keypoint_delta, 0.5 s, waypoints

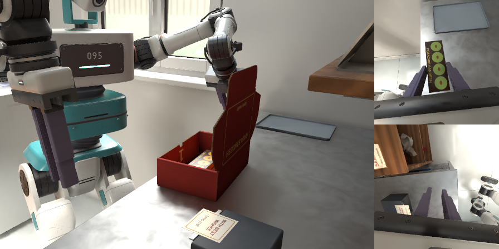R -185 236 464, 15 99 -1, -68 11 72, 28. L 168 278 1052, 30 80 51, 88 -3 -47, 54. Base. Camera 404, 1 30 95, 100 -3 0

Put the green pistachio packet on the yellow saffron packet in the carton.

R500501500 L416512337491503502499500497 B500500500
